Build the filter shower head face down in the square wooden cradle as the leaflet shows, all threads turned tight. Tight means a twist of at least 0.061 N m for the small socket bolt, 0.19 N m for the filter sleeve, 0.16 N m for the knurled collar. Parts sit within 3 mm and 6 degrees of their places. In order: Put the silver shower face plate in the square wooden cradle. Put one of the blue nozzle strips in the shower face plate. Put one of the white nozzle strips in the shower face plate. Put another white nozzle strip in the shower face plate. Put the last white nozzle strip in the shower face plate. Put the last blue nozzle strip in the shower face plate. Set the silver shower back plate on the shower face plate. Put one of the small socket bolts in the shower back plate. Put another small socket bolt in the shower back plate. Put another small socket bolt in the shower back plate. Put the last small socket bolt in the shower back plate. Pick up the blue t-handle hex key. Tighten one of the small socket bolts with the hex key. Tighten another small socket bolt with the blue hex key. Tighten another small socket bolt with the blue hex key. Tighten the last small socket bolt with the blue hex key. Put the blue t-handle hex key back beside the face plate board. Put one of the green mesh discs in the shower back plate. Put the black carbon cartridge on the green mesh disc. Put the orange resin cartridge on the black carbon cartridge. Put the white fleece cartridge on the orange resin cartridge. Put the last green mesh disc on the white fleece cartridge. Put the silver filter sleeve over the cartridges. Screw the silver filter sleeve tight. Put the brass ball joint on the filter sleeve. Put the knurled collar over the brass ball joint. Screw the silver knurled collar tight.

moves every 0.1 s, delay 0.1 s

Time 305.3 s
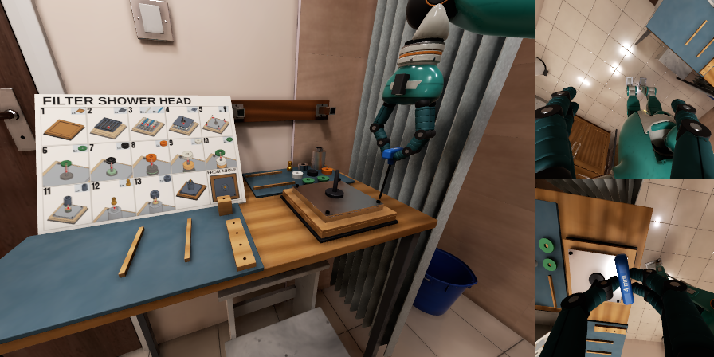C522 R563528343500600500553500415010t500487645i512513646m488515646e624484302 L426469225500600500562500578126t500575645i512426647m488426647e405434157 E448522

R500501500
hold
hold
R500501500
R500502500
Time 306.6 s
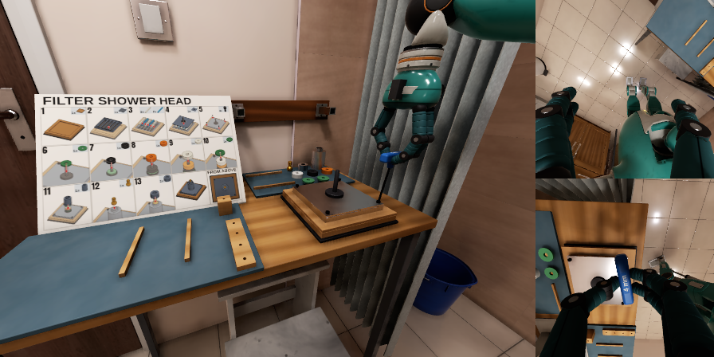C522 R563529343500600500533500405010t500487645i512513646m488515646e624484301 L426469225500600500562500578126t500575645i512426647m488426647e405434157 E448522

R499500498498557500500
R499500499498557500500
R499500499499557500500
R499500499499557500500
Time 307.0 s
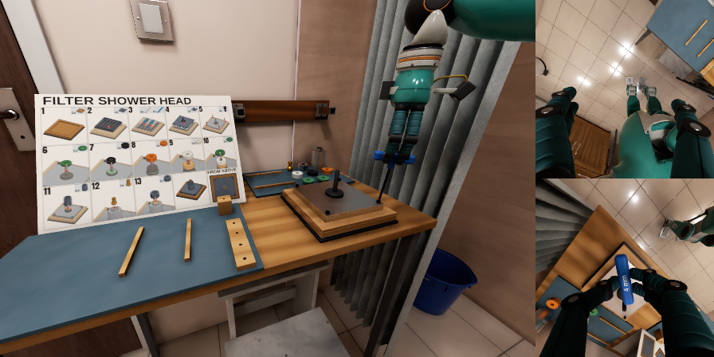C522 R562529343500600500452500412010t500487645i512513646m488515646e624484302 L426469225500600500562500578126t500575645i512426647m488426647e405434157 E448522

R499500499499558500500
R499500500498558500500
R498500500498557500500
R498500500498557500500
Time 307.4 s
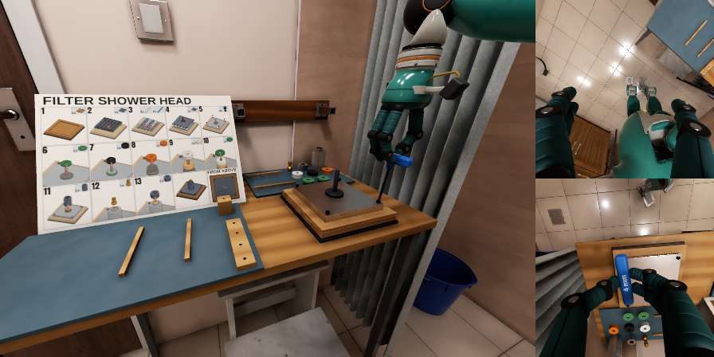C522 R562529342500600500402500479010t500487645i512513646m488515646e624484302 L426469225500600500562500578126t500575645i512426647m488426647e405434157 E448522

R499500501499558499500
R499500501499558499500e498497503
R499500501499557500500
R499500501499557500500
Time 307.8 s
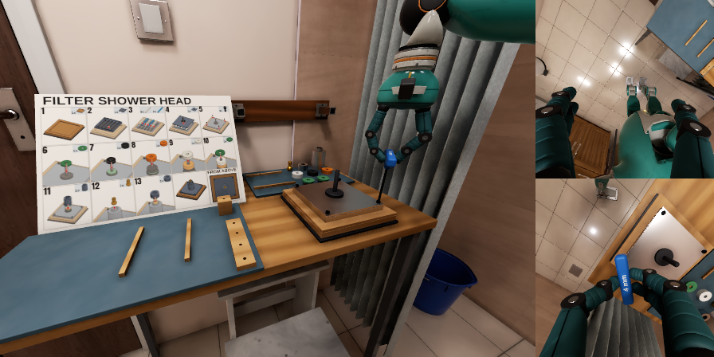C522 R561529343501600499419501559010t500487645i512513646m488515646e623484303 L426469225500600500562500578126t500575645i512426647m488426647e405433157 E448522

R500500502499557500500
R500500502499557500500
R500500501499558500500
R500500501499558500500e500498500
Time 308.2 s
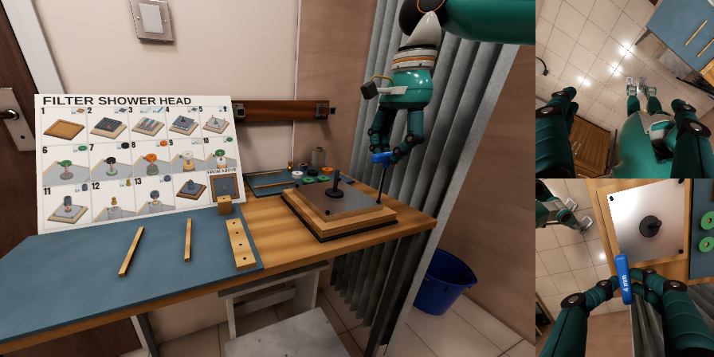C522 R561529344500600499491501600010t500487645i512513646m488515646e623485303 L426469225500600500562500578126t500575645i512426647m488426647e405434157 E448522

R501500501499557500500
R502500501499557500500e504487497
R501500501499558500500
R501500500498558500500e503492498
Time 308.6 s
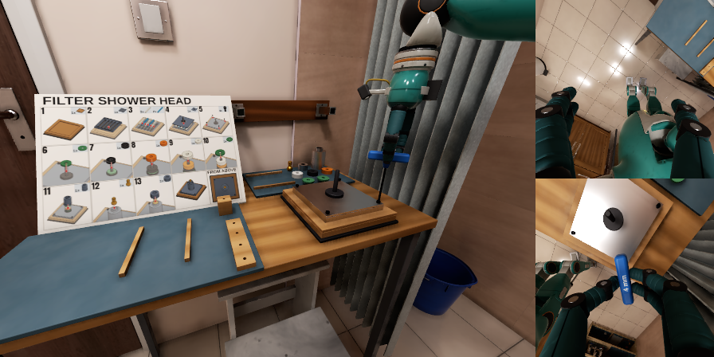C522 R562530344500600499569500572010t500487645i512513646m488515646e623483303 L426469225500600501562500578126t500575645i512426647m488426647e405434157 E448522

R501500500499557500500
R502500500499557500500
R502500500499551500500
R500500500500520500500
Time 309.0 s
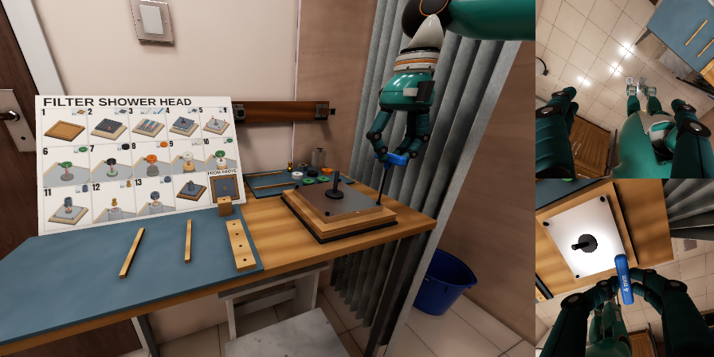C522 R562530344499600499600501497010t500487645i512513646m488515646e624481302 L426470225500600500562500578126t500575645i512426647m488426647e406434157 E448522

R499499500500488500500t500519491m500479490
R499496500500482500500
R500494500500488500500
R500496500501475500500
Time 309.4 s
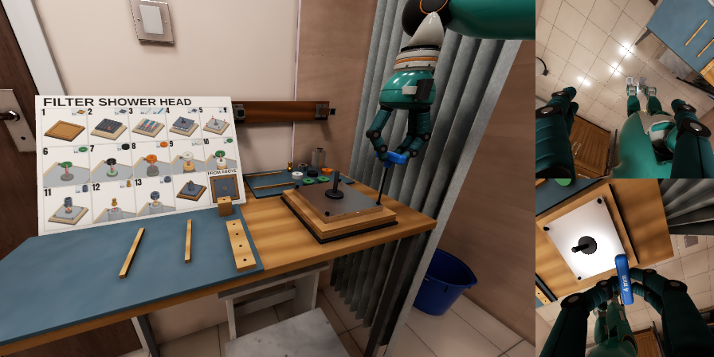C522 R562529344499600499600501503010t500487645i512513646m488515646e624482302 L426470225500600500562500578126t500575645i512426647m488426647e406434157 E448522

R499498500501456500500
R498499500501446500500e500497501
R498500500501444500500
R499500500501443500500
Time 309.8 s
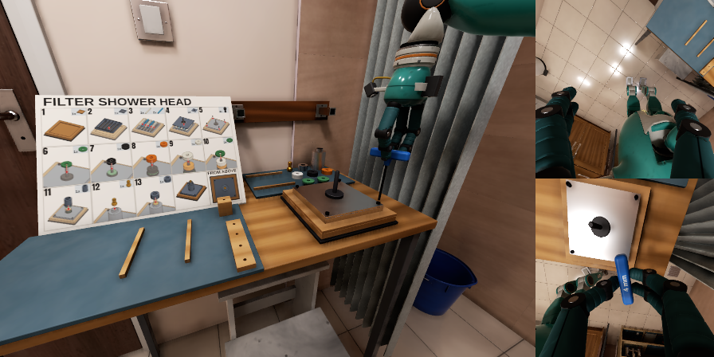C522 R562528344500600499579501562010t500487645i512513646m488515646e623481303 L426470225500600500562500578126t500575645i512426647m488426647e406434157 E448522

R499499499501443501500
R499499499501444501500
R499500498501444500500
R500500498501444500500e500497500
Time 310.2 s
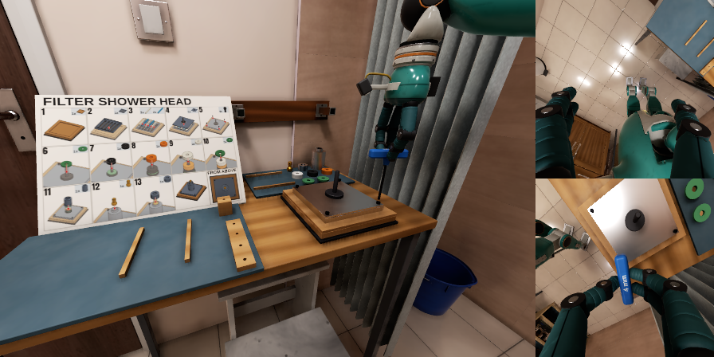C522 R561528344500600499507501600010t500487645i512513646m488515646e623481303 L426469225500600500562499578126t500575645i512426647m488426647e406434157 E448522

R500500499501443500500
R500499499501443500500
R500499498501444500500
R501500498501444500500
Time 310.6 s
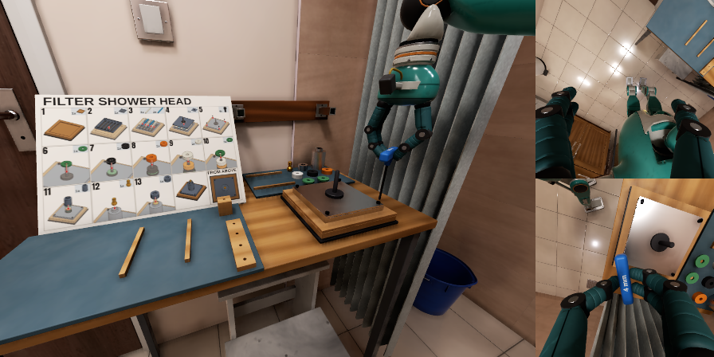C522 R561527343501600499430501572010t500487645i512513646m488515646e623481303 L426469225500600500562500578126t500575645i512426647m488426647e406434157 E448522

R501500499501443500500
R501500499501443500500e502499498
R502499499501443500500
R502499500501444500500
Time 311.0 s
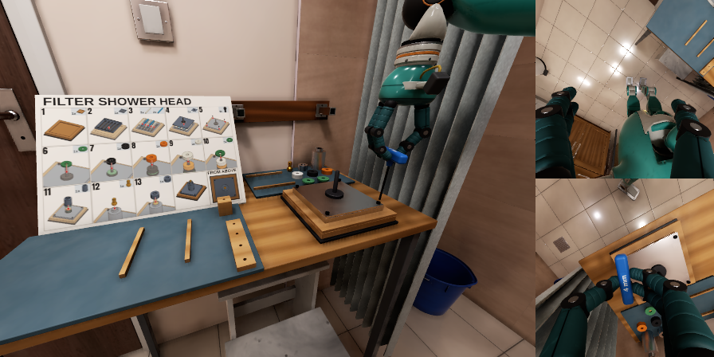C522 R562528342501600500400501496010t500487645i512513646m488515646e623482303 L426469225500600500562499578126t500575645i512426647m488426647e406434157 E448522

R502500500501444500500
R502500501501444500500
R501500501501447500500
R500501500500466500500
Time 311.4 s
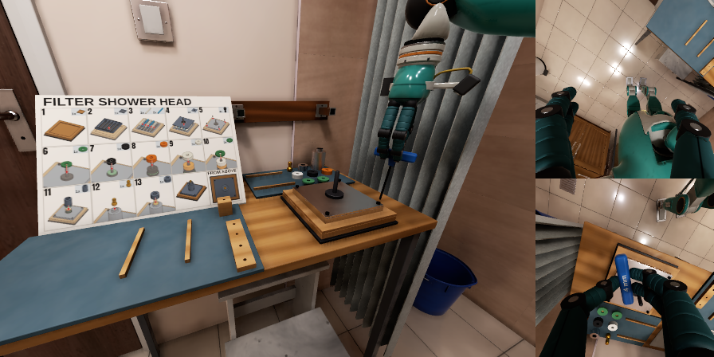C522 R563528343500600500435501424010t500487645i512513646m488515646e624483302 L426470225500600500562500578126t500575645i512426647m488426647e406434157 E448522

R500502500
R500502500500498500500
hold
hold
